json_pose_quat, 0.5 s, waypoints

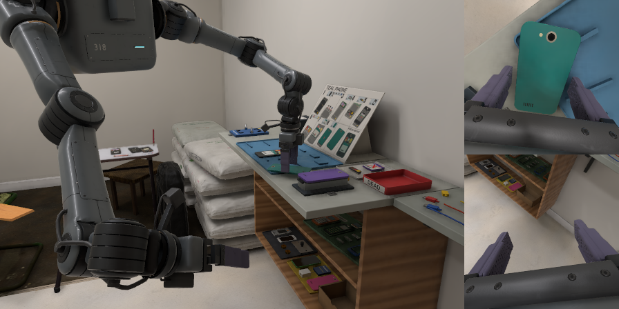R 592 -242 59, 14 84 -52, 92 8 37, 94. L 427 392 31, 0 0 -100, -15 99 0, 85. Base. Camera 918 -653 412, -55 78 -28, 82 57 -3
{"right": {"position": [0.592, -0.242, 0.059], "rotation": [0.224, -0.521, -0.700, -0.433], "gripper": 0.094}, "left": {"position": [0.427, 0.392, 0.031], "rotation": [0.001, 0.074, -0.997, 0.002], "gripper": 0.085}, "base": [0.000, 0.000, 0.000]}

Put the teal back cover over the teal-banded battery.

{"right": {"position": [0.592, -0.242, 0.060]}, "left": {"position": [0.427, 0.393, 0.025], "gripper": 0.072}}
